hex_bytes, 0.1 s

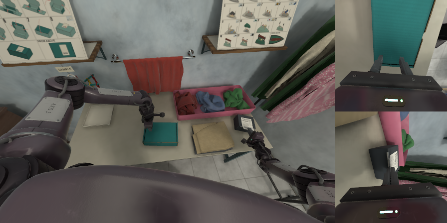R 596 747 355, 23 37 90, 9 -93 36, 0. L -118 708 363, 0 100 1, -2 1 -100, 47. Base. Head 10 55. Camera 836, 0 82 57, 100 0 0

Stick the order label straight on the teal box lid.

8018157FB800800800FFC80080080080080080093C800800800800800
